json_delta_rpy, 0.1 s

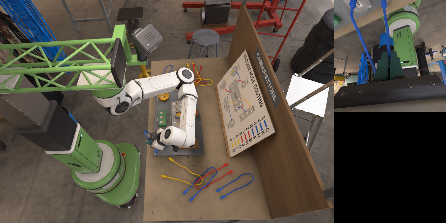R 442 -74 202, -59 25 -77, -29 -95 -8, 8. Base. Camera 592 -493 1125, -5 55 -84, 100 0 -7

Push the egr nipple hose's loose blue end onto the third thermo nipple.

{"arm": {"grip": 0.00}}
